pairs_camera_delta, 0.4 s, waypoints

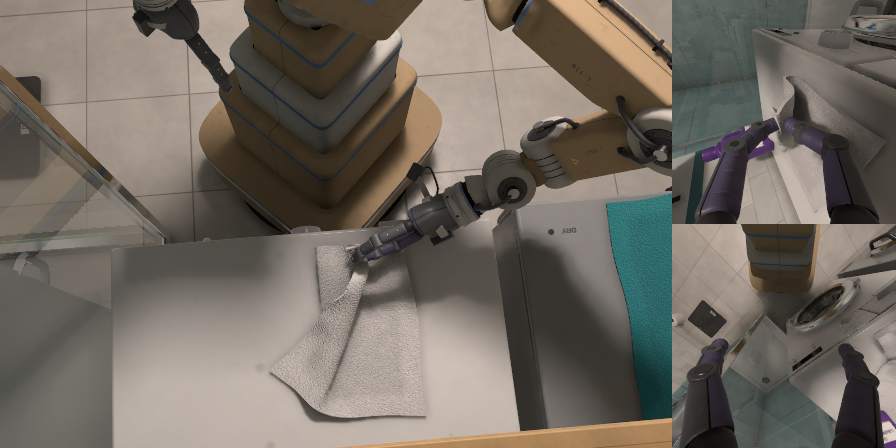R -203 -231 949, 0 23 97, 76 63 -15, 126, tips 0 -74 146, 0 74 147. L 41 47 1048, -83 46 30, 39 12 91, 0, tips 0 7 145, 0 -10 147. Camera 1935, 0 -24 -97

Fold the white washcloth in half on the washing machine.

R: position x=+0 y=+0 z=+0 rotation rx=-0.1 ry=+0.0 rz=+0.0 | L: position x=+18 y=-5 z=+15 rotation rx=+0.1 ry=+0.9 rz=+3.4 grip=-1 thumb thumb_x=+0 thumb_y=-27 thumb_z=-17 index index_x=+0 index_y=+43 index_z=-31
